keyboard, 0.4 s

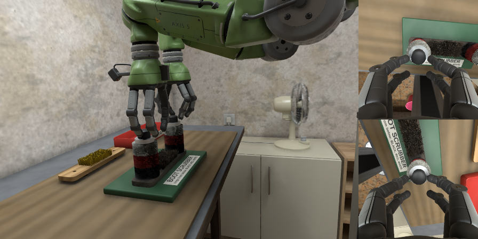R -15 114 725, 0 100 0, -85 0 52, 35, tips 18 -25 147, 18 25 147, -18 25 147, -18 -25 147. L -69 114 535, 0 100 0, 29 0 96, 34, tips 18 25 147, 18 -25 147, -18 -25 147, -18 25 147. Base. Camera 267, -1 18 98, 100 6 0

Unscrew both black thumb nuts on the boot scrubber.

R> d2 f3 s2 e8 x1 L> a2 f4 s5 e17
